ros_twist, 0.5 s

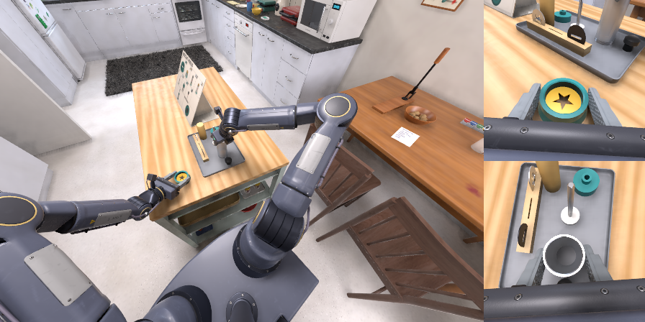R 506 -315 115, 50 -2 -87, -4 -100 0, 50. L 511 -78 28, 39 -83 -41, -91 -42 0, 65. Base. Camera 30 -48 681, 45 -38 -81, -64 -77 0

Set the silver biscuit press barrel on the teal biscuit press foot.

right_twist: {linear: {x: 0.001, y: 0.001, z: 0.084}, angular: {x: 0.00, y: -0.01, z: 0.01}}
right_gripper: {position: 0.041}
left_twist: {linear: {x: 0.000, y: 0.000, z: 0.000}, angular: {x: 0.00, y: 0.00, z: 0.00}}
left_gripper: {position: 0.055}
cmd_vel: {linear: {x: 0.000, y: 0.000}, angular: {z: 0.000}}
